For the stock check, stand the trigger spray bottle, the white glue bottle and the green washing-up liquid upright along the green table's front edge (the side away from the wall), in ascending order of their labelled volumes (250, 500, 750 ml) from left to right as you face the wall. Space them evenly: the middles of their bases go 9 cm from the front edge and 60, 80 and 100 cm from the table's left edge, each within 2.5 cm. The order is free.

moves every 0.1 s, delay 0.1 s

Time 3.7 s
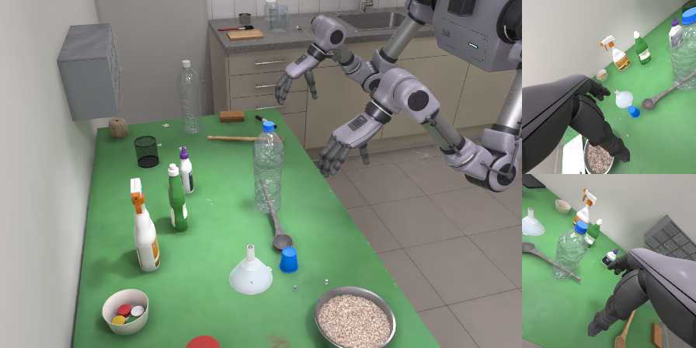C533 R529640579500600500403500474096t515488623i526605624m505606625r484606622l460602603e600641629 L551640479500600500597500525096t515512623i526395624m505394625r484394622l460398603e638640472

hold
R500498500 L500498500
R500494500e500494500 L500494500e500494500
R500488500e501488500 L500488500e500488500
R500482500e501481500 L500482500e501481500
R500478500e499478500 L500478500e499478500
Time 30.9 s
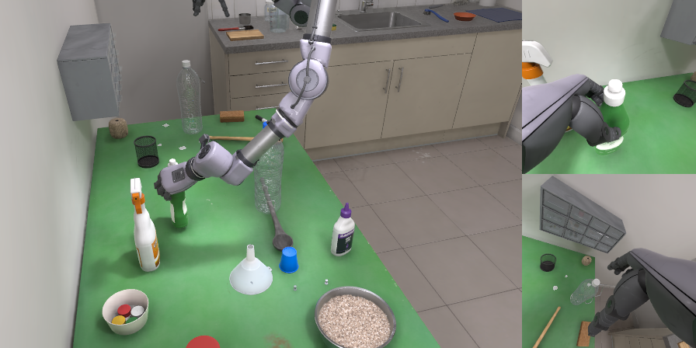C533 R454593664500600500402500519096t515488623i526605624m505606625r484606622l460602603e540595677 L436678516485579559597500525039t514480624i523428625m505425625r487427622l467431609e531596505

L500485500r500506499
Lm500511497
Lt504468490
hold
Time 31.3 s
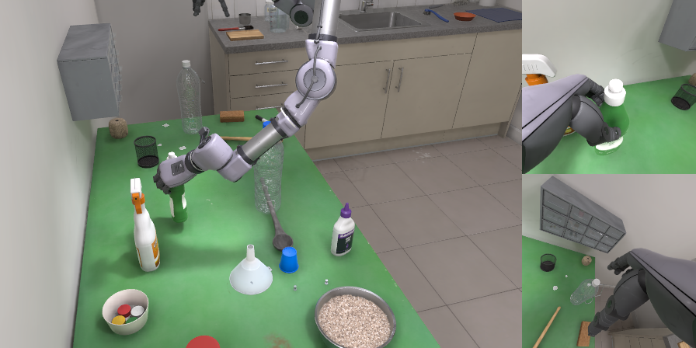C533 R454593664500600500402500519096t515488623i526605624m505606625r484606622l460602603e540595677 L436674516485579559597500525039t514480624i523428626m505426626r487427622l467431609e533596502

hold
L505496497500502501500
L513494495500504501500
L526492491500506500500
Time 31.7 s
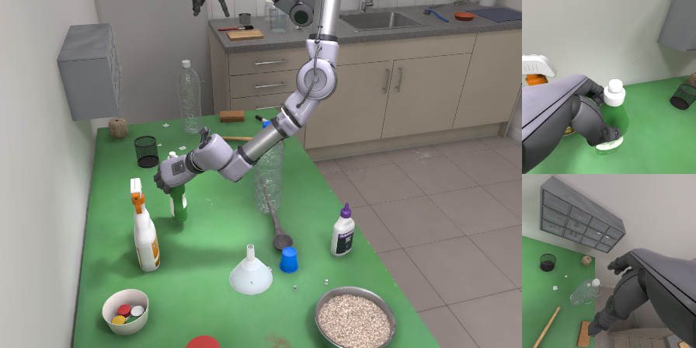C533 R454593664500600500402500519096t515488623i526605624m505606625r484606622l460602603e540595677 L438673515485579560597501523039t514480624i523428626m505426626r487427622l467431609e535595501

L536489490501508500500
L545486488501511500500
L550485488500512500500
L552483488500513500500
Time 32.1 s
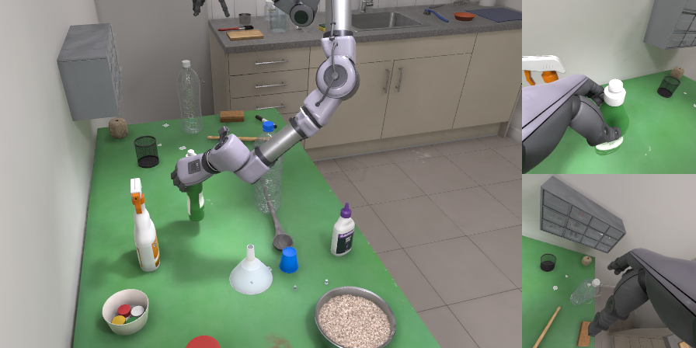C533 R454593664500600500402500519096t515488623i526605624m505606625r484606622l460602603e540595677 L456669511494579561600501509038t514480624i523428626m505426626r487427622l467431609e549589491

L552483490501513500500
L552483491501513500500
L553484492500513500500
L553485493500513500500
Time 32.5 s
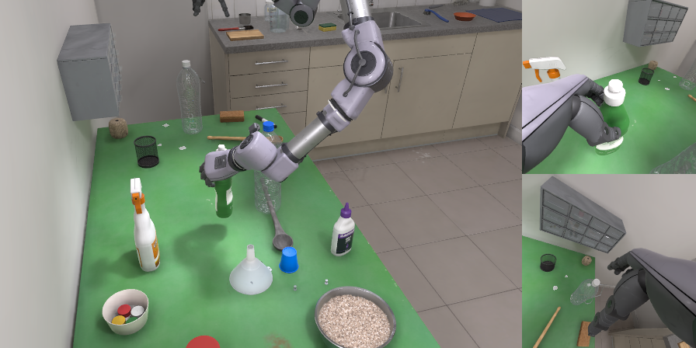C533 R454593664500600500402500519096t515488623i526605624m505606625r484606622l460602603e540595677 L478662507505579561600501491038t514480624i523428626m505426626r487427622l467431609e562578480

L553485495501512500500
L554487498501512499500
L555490502500512499500
L553494507500511500500
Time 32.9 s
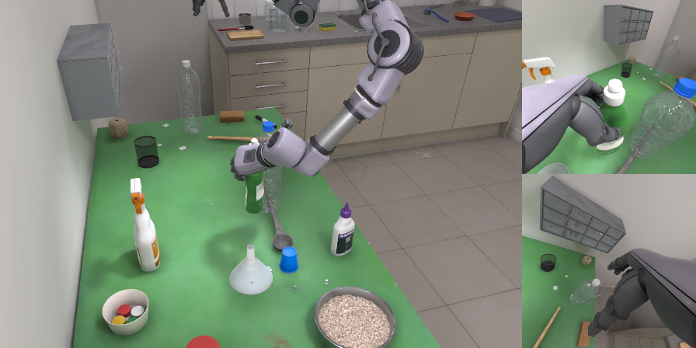C533 R454593664500600500402500519096t515488623i526605624m505606625r484606622l460602603e540595677 L501657506516579559597500474038t514480624i523428626m505426626r487427622l467431609e571565472

L553498512501510500500
L552503518501509500500t505468490
L548507522500508499500
L544513526500507500500
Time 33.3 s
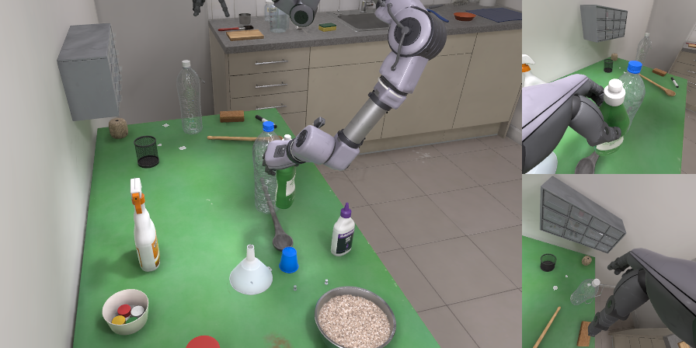C533 R454593664500600500402500519096t515488623i526605624m505606625r484606622l460602603e540595677 L522658513523579557592501462038t515480624i523428626m505426626r487427622l467431609e581561475

L541519529500507500500
L536524533500506500500
L532527534500506499500
L526529533500505499500
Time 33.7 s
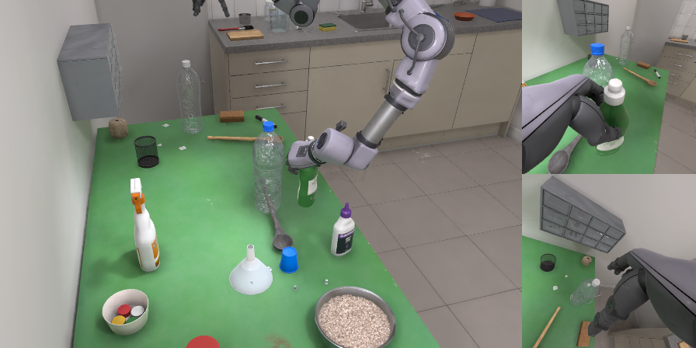C533 R454593664500600500402500519096t515488623i526605624m505606625r484606622l460602603e540595677 L538668526528579555589501454038t515480624i523428626m505426626r487427622l467432609e590568488

L522530529500504500500
L514529522500503500500
L508526514
L503521505
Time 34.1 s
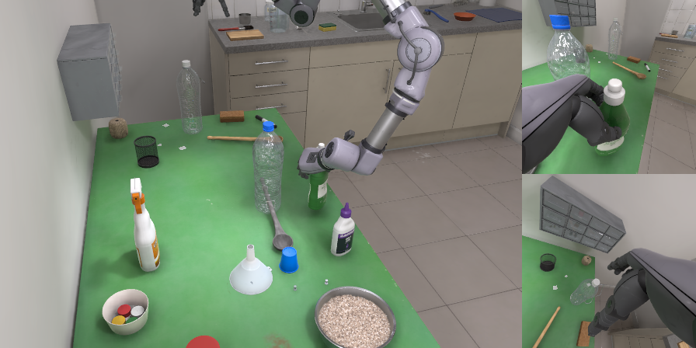C533 R454593664500600500402500519096t515488623i526605624m505606625r484606622l460602603e540595677 L545680535530579554587501450038t515480624i523428626m505426626r487427622l467432609e590577500

L501515501500501500500
L500509499
L499505499
hold
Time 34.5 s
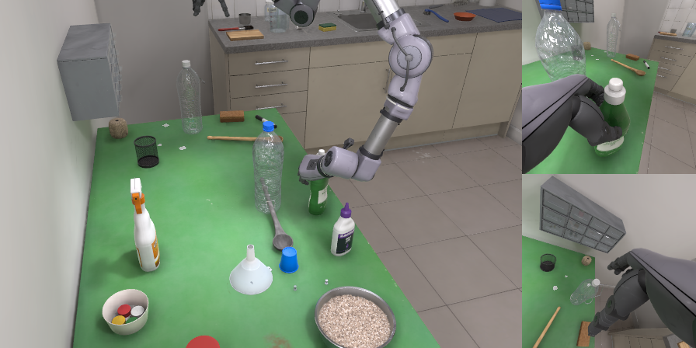C533 R454593664500600500402500519096t515488623i526605624m505606625r484606622l460602603e540595677 L545684536531579554586501449038t517481624i523428626m505426625r487428622l467432609e588581502

hold
Lt500467490i499517495m500510497
hold
L500503500t499475494i499513497m500507498r500503499
Lt500491499i500505500m500503500r500501500
Lt501500500i500500501m500499500r500499500
Lt500500499i500499500l500499500
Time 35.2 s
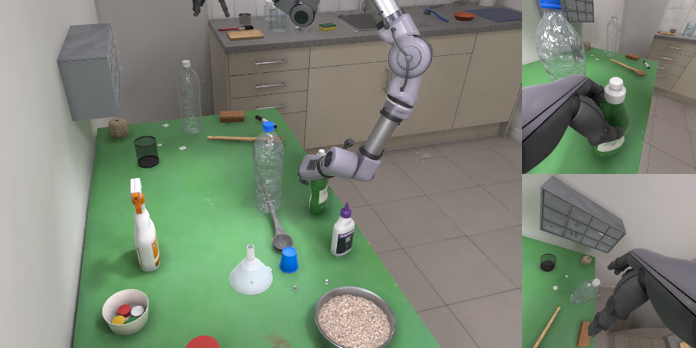C533 R454593664500600500402500519096t515488623i526605624m505606625r484606622l460602603e540595677 L545684536531579554586501449040t518482625i523427626m505426625r487429622l467432609e588581502

Lt499500500m500499500r500498500l500498500
Lt499500500i500499500m500499500
Lt499501500i500497500m500497500r500497500l499496500
Lt498505500i501494500m500493500r499493500l498492500
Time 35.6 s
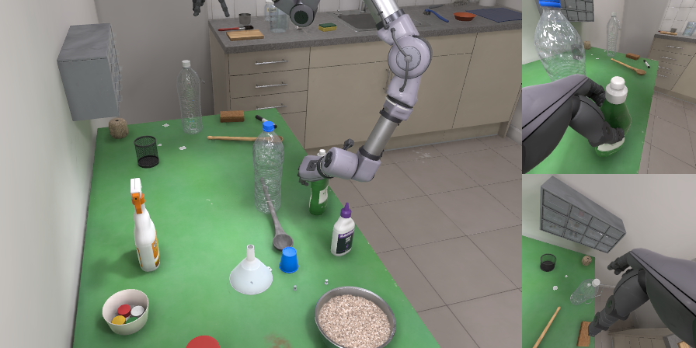C533 R454593664500600500402500519096t515488623i526605624m505606625r484606622l460602603e540595677 L545685536531579553586501449044t518485625i523426626m505425625r487427622l467430609e588581503

Lt497504500m500495500l498491500
Lm500498500l499493500
L500500499t498500500r500498500l499496500
L499498498t499502500i500496500m500497500r500495500l499496500
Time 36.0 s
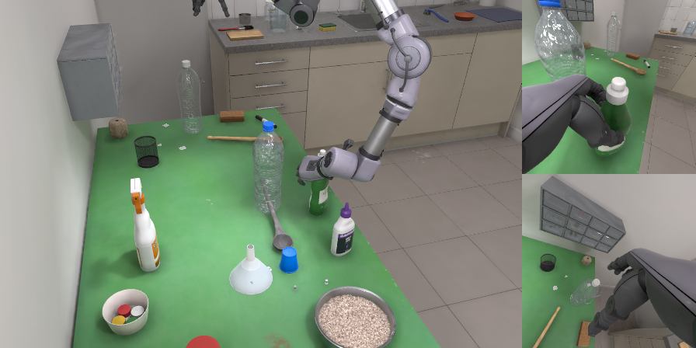C533 R454593664500600500402500519096t515488623i526605624m505606625r484606622l460602603e540595677 L545685536531579553586501449054t516488625i523420626m505419625r486420622l465420609e588581503

L498496496t500506500i501493500m500493500r499492500l498493500
L497491493t500509500i501490500m500490500r499490500l498491499
L495486490
L492480486
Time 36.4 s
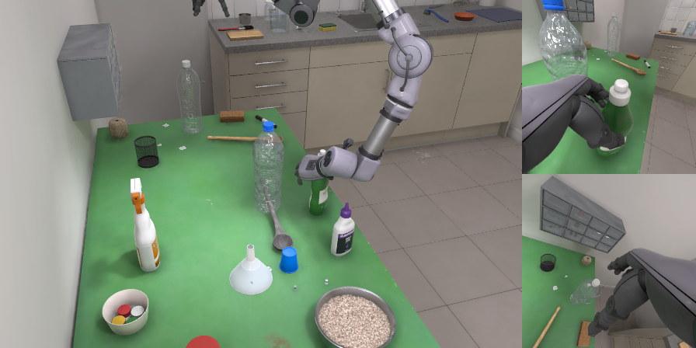C533 R454593664500600500402500519096t515488623i526605624m505606625r484606622l460602603e540595677 L544683534531579553586501449069t515495625i524411626m505411625r485411622l463411609e588579499

L489475482l500499500
L486473477500499499500m500499500l500499500
L483473473499498499500t500499500m500502500r500502500l501505501
L478476469498496499500t500495500i500504500m500505500r500505500l502509501
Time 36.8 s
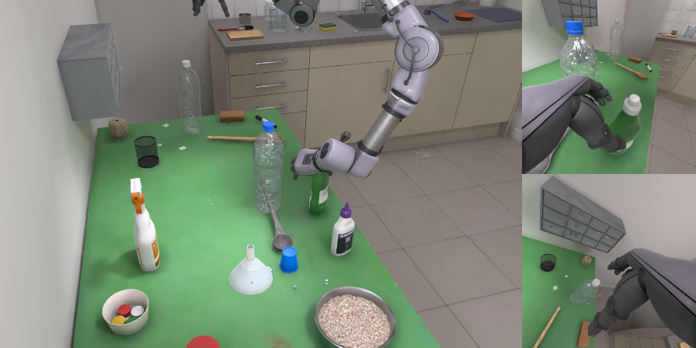C533 R454593664500600500402500519096t515488623i526605624m505606625r484606622l460602603e540595677 L539673526531579553587500450073t515498625i524409626m505409625r485409622l463409608e588570488

L471479466497495498500t500492500i499507500l501507501
L464483467497494498500t500496500i500504500m500505500r500505500
L460486469496493498500t500496500i500504500m500505500r500505500
L457489473496493498500t500501500i500499500m500501500
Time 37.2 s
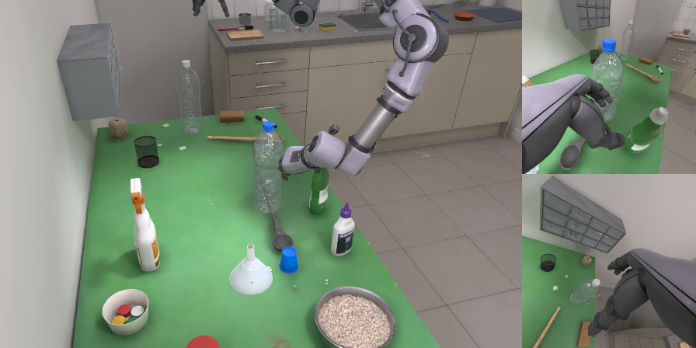C533 R454593664500600500402500519096t515488623i526605624m505606625r484606622l460602603e540595677 L527664512529580552590496456062t515492625i524415626m505415625r486415622l464417610e580563476

L453489475495493498500t500492500i500504500m500501500
L450488479496493499500t500499500i500501500m500501500
L450487481496494499500t500499500i500500499m500501500
L451488482496494500500t501489498i500506499m500505499
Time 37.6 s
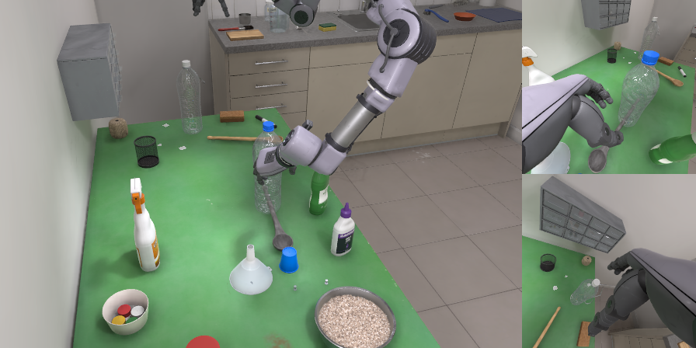C533 R454593664500600500402500519096t515488623i526605624m505606625r484606622l460602603e540595677 L507659502526582550593491466056t515488625i524417626m505417625r486418622l464417610e569561468

L451487483495493500500t500500499i500501500m500501500
L451487484495493501500t500502500
L451486484496493501500
L450486484496492502500
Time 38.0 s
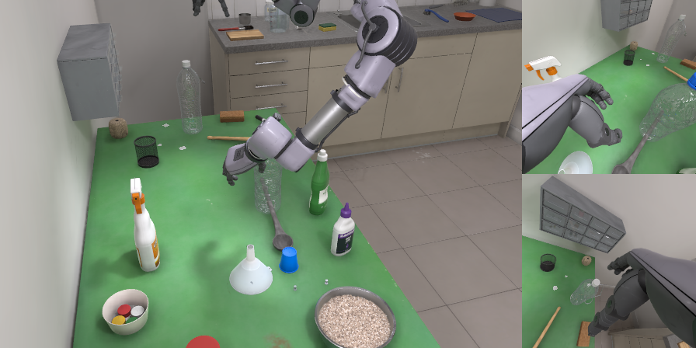C533 R454593664500600500402500519096t515488623i526605624m505606625r484606622l460602603e540595677 L487654495522586547596489475053t515487624i524418625m505419625r486418622l464417610e557560464

L451486484495492502500
L451485484495492502500
L450485483496491503500
L451485483496491503500
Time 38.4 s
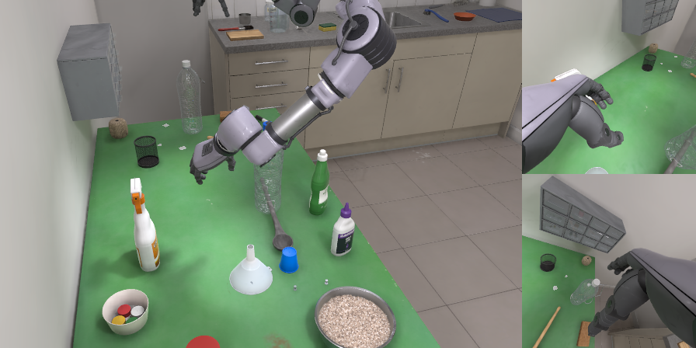C533 R454593664500600500402500519096t515488623i526605624m505606625r484606622l460602603e540595677 L466648489515589544599490487055t515488624i524418625m505418625r486418622l464417610e547560463

L451486483495490504500
L451486482495490504500
L452489482495489504500
L453494483496488504500
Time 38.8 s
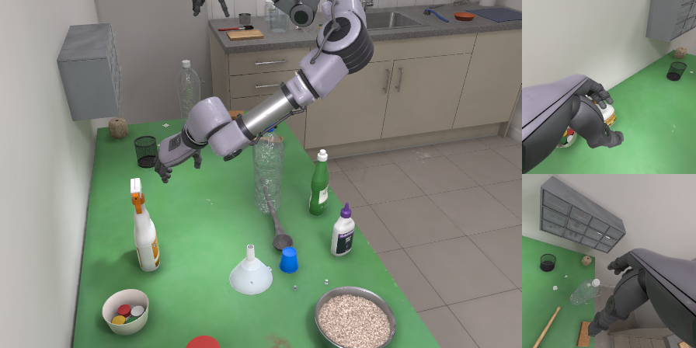C533 R454593664500600500402500519096t515488623i526605624m505606625r484606622l460602603e540595677 L446643481505592540600495501055t515488624i524418625m505418625r486418622l464417610e537564465

L453498483496487504500
L458503485496488502500
L465505487497490501500
L475507491498492501500
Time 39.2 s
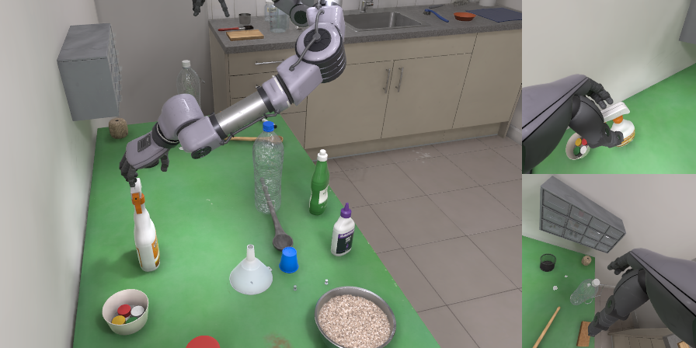C533 R454593664500600500402500519096t515488623i526605624m505606625r484606622l460602603e540595677 L427642474495594535598499518055t515488624i524418625m505418625r486418622l464417610e526571472

L485506495498494500500
L493504498
L497501499
hold
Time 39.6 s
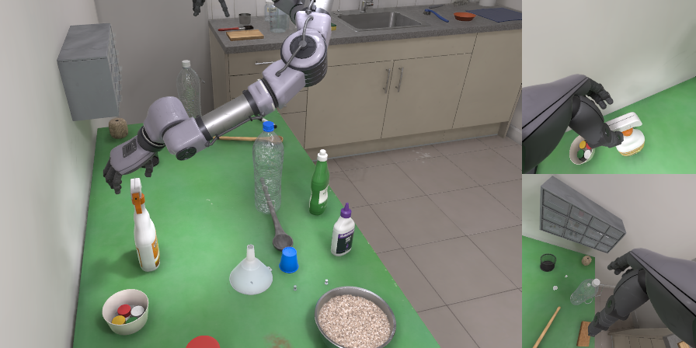C533 R454593664500600500402500519096t515488623i526605624m505606625r484606622l460602603e540595677 L421644473492594533597499525055t515488624i524418625m505418625r486418622l464417610e522573474

hold
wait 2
L500504502t500496500i500503500m500504500r500503500l500502500
L500509504t500495500i500505500m500505500r500505500l501505500
L499516508501500501500t500495500m500505500r500505500l502508500
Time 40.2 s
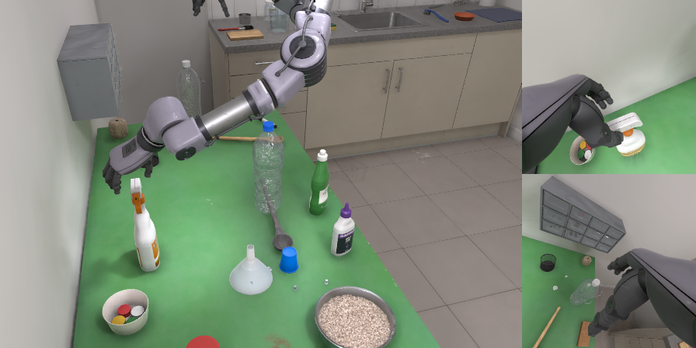C533 R454593664500600500402500519096t515488623i526605624m505606625r484606622l460602603e540595677 L421645473492594532597499525051t515486624i524420626m505420625r486419622l465419610e522574475

L498521510t500496500i500505500m500505500r500505500l501503500
L498523510t500496500i500505500m500504500r500505500l501503500
L498521509t500496500l500502500
L499515506t500493499i500504499m500502499
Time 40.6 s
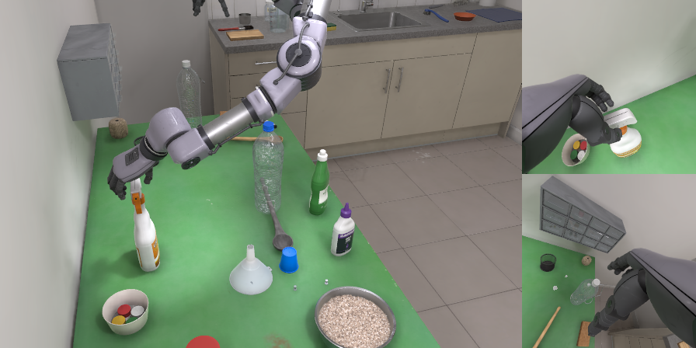C533 R454593664500600500402500519096t515488623i526605624m505606625r484606622l460602603e540595677 L420654477491594533597500525040t515481624i523426625m505426625r487426622l466424610e520579482

L499509503t499500500i500501500m500501500l500499500
L499504501t500501500l500501500
Lt500502500
hold
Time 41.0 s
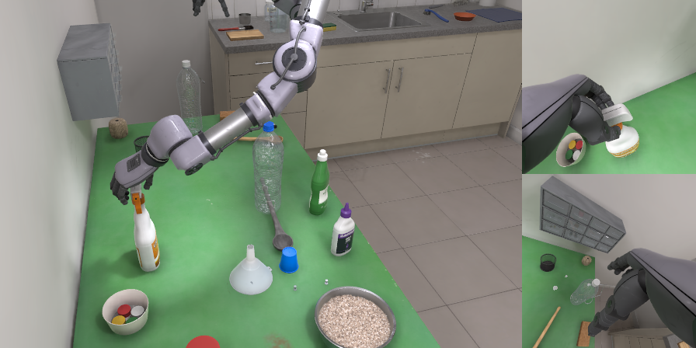C533 R454593664500600500402500519096t515488623i526605624m505606625r484606622l460602603e540595677 L420657478491594533597500525037t515479624i523428625m505427625r487427622l466426610e518581484

Lt500499500i500502500m500502500r500502500l500499500
Lt500496500i500505500m500505500r500505500l501502500
Li500505500m500505500
Lt500496500i499505500m500505500r500505500
Lt500497500i499505500m500505500r500505500l501503499
